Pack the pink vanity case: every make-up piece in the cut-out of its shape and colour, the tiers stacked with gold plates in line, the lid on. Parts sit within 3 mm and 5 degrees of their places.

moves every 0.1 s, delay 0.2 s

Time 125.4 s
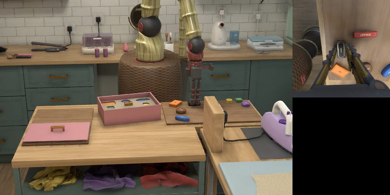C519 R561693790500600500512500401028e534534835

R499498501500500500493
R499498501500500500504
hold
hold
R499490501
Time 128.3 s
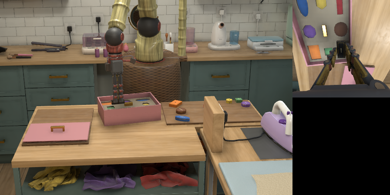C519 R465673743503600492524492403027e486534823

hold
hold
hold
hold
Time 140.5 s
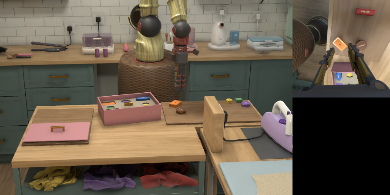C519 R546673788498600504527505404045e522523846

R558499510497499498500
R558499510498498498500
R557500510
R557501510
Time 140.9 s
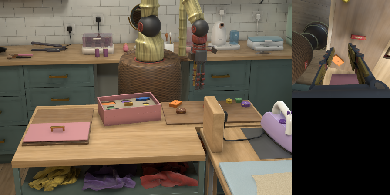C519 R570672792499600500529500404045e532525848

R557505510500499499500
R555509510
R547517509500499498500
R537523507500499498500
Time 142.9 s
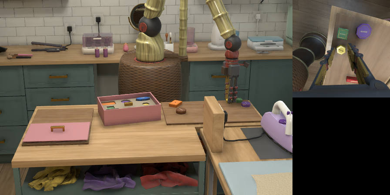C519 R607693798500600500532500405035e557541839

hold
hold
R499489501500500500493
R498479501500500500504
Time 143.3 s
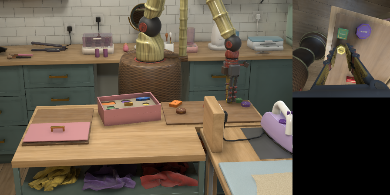C519 R607693798500600500532500405029e557541839

R492464499
R483456497
R469457492500501500500
R457467488
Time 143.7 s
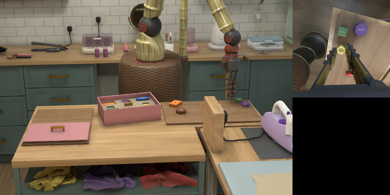C519 R604681797500600499532499405029e550534844

R448480485501501500500
R445489484
R443496485500502501500
R443498485
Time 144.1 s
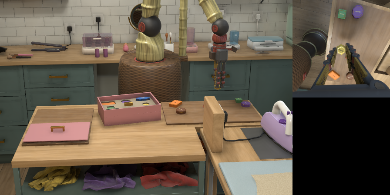C519 R585672791502600500531500405029e537527846

R443500486
R443500485500501501500
R442500485500502501500
R442500485
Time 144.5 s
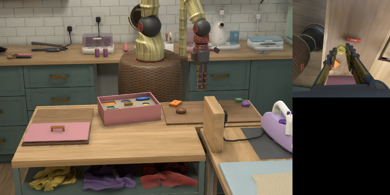C519 R562672785501600500529500404029e526525845

R442501485
R443501484500501502500
R443501484500502501500
R443500484499502501500
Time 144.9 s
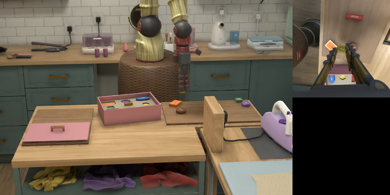C519 R539673778501600501527500404029e517524843

R442500485
R443501485
R447501486500501501500
R452501487
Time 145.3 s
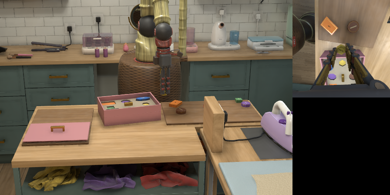C519 R516673771502600500526499403029e509525839

R463500490
R475500494
R487499498
hold
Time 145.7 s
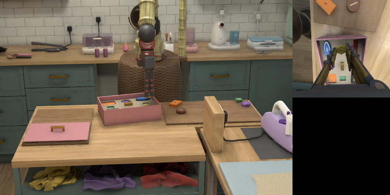C519 R501674766501600500525500403029e503526836

hold
hold
R500505501
R500511500500499500500
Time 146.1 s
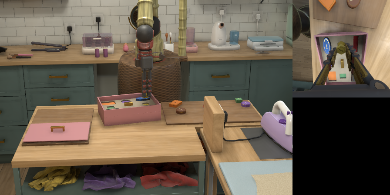C519 R500674766500600500525500403029e503526836

R500516501
R499516500
R499514501
R499509501
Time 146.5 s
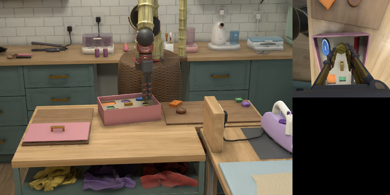C519 R500680766500600501526500403029e503529832

R499505502
R500503502500500500510
R500501501500500500505
R499500500
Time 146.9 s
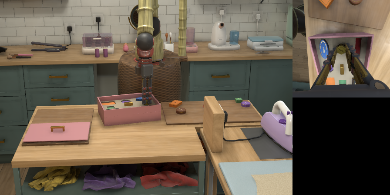C519 R500683766500600500526500403029e502531830

R499499500
hold
hold
hold
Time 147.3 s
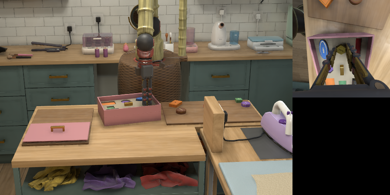C519 R500684766500600500526500403034e502531829

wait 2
R499491501
R501483501500499500531
R511476500499498500500
R524476501500495500500
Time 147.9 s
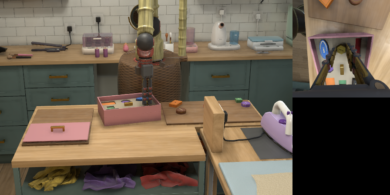C519 R500681766500600500526500403034e503530831

R538480499500488500500
R547488499501480500500
R552495498500475500500
R552499498500472499500
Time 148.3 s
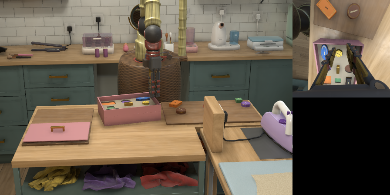C519 R514673766500600500541500409042e509526836

R551505499500470499500
R548511500500471499500
R538520500500474499500
R526525500500479499500
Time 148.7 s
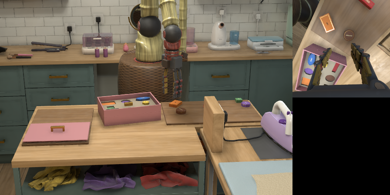C519 R536675765499600500573501432065e518529833

R513524501501487499500
R504518500
R500509501
R498502502499500499500
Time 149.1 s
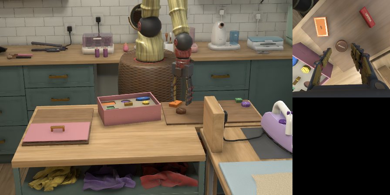C519 R543685764499600501586501448065e523534827

hold
hold
hold
R499507500
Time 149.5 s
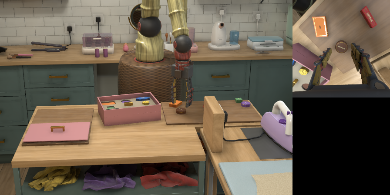C519 R543686765500600500586500448065e523534827

R499515500
R499517501
R499512500500499499480
R499506501
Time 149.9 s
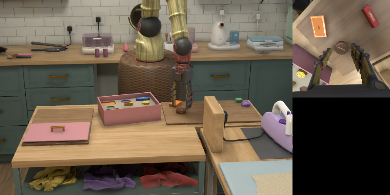C519 R543691764500600500586501448065e524537823

R499503501
hold
hold
R499499501
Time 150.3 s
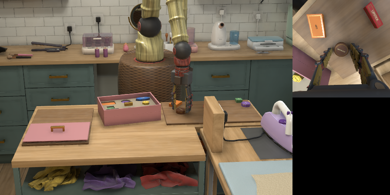C519 R543693764500600500586500449054e524539822

R499499501500500500493
hold
hold
hold
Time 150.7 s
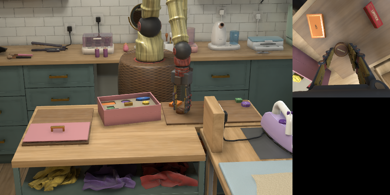C519 R543693764500600500586500449048e524539822

R499490501
R498480501
R493465498499498500500
R484457497500494500500
R469458492500488500500
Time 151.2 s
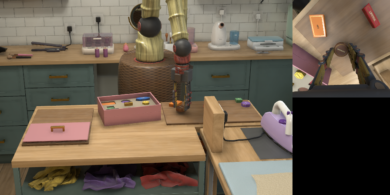C519 R542686764500600500586500450048e522535826

R457468488501483500500
R448481485501480500500
R445490484500478501500
R444496485500476501500
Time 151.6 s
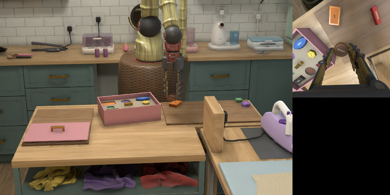C519 R527673760501600500595499469048e514529831

R444499485500476501500
R443501485500476501500
R444502485499477501500
R448502486499481501500
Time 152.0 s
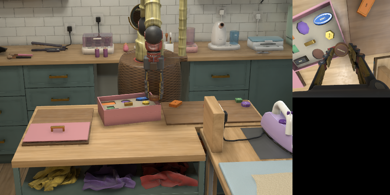C519 R505673753501600501600499502048e504530827

R454501488499485501500
R464500491500491501500
R476500494500496501500
R488500497
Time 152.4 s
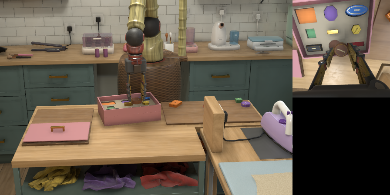C519 R486674747501600500597499524048e496533823

hold
hold
hold
hold
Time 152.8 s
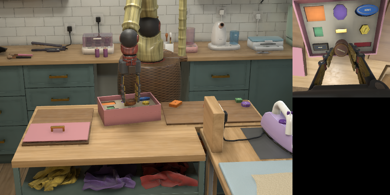C519 R483674746500600500597500525048e495534822

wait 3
R501504502500499500500
R501510502
R501516502
R500516501
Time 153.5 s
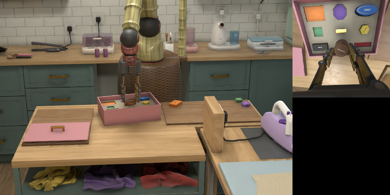C519 R483675747500600500597500525048e495535821

R500513501
R500509501
R500504501
R500503502500500500510
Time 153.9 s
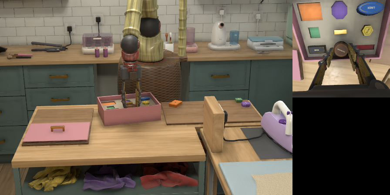C519 R483682746500600500597500525048e494538818

R500501501500500500505
hold
hold
R499499501
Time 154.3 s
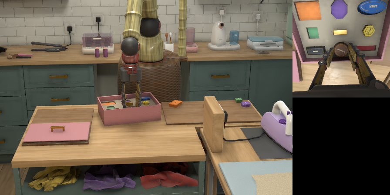C519 R484684747500600500597500525048e494538818

hold
hold
hold
hold
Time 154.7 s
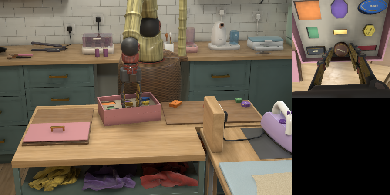C519 R483684746500600500597500525053e494538817

hold
R502490502
R506481503499500500504
R520475506
R535476511500500500500
R547482514
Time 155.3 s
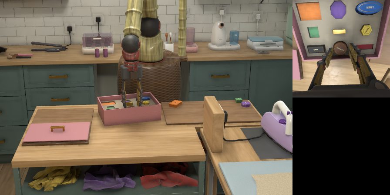C519 R487678747500600499597500525053e496535821

R553489515
R555495516
R555497516
R555498516500501499500
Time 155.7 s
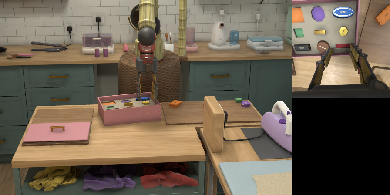C519 R507673753499600500597501525057e506530828

R555498516
R555498516
R554499517
R554499516
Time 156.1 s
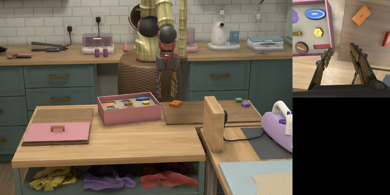C519 R530673759499600499597501524057e515529831

R555499516501501499500
R555499516
R555499516500501499500
R555499516
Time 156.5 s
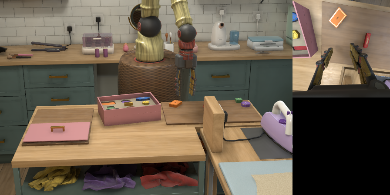C519 R553673766499600500597501523057e525529834

R555498516
R555498515
R555499515
R555499516500501499500
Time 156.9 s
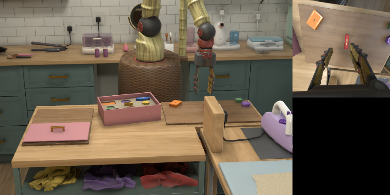C519 R575673772499600500597501523057e535531836

R555499516
R555500516
R555502515
R554506515
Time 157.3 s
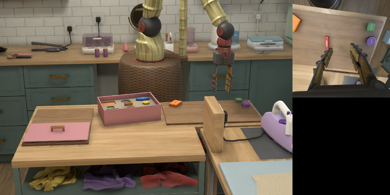C519 R598673779499600500598501522057e546534837

R552510515500501499500
R546516514
R537521511
R522522507
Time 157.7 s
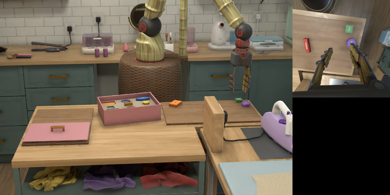C519 R620678785499600500598501521057e559540837

R509518503
R500510501500500498500
hold
R499498500
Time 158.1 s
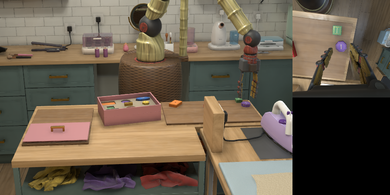C519 R626685786499600500598501521057e564546835

hold
hold
R499499501
hold
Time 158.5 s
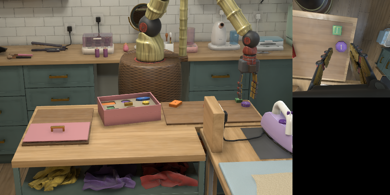C519 R626685786500600500598500521057e564546835

R497498501
hold
hold
hold
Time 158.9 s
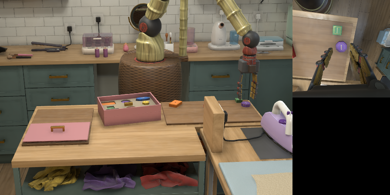C519 R625685786500600500598500521057e564546835

R500506502
R500514502
R500517503
R500512501500500500480
R499507501
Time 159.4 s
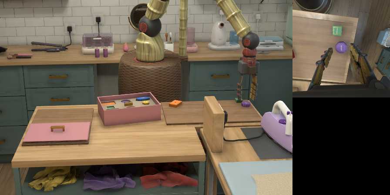C519 R626689786500600500598500521057e566549834

R498503501
hold
hold
hold
